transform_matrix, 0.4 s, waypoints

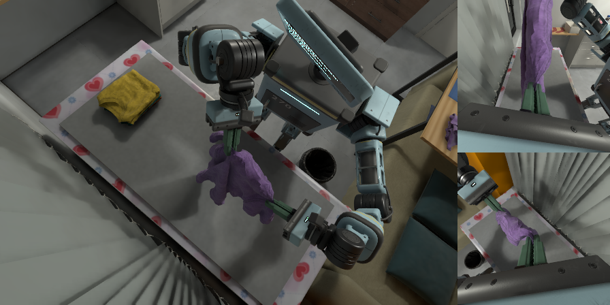R 522 -105 538, 46 35 -81, 76 -63 16, 3. L 542 70 410, -8 -88 -47, -96 20 -20, 2. Base. Camera 718 -85 1086, -32 -3 -95, -54 83 16
right matrix: 0.459 0.758 0.463 0.522 0.690 -0.632 0.352 -0.105 0.560 0.158 -0.813 0.538; gripper: 0.003
left matrix: -0.263 -0.961 -0.083 0.542 -0.435 0.195 -0.879 0.070 0.861 -0.195 -0.469 0.410; gripper: 0.002
base: 0.000 0.000 0.000

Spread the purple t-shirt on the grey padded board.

right matrix: 0.308 0.816 0.489 0.526 0.806 -0.497 0.321 -0.130 0.506 0.295 -0.811 0.538; gripper: 0.005
left matrix: -0.312 -0.949 0.052 0.548 -0.569 0.143 -0.810 0.072 0.761 -0.283 -0.584 0.437; gripper: 0.000
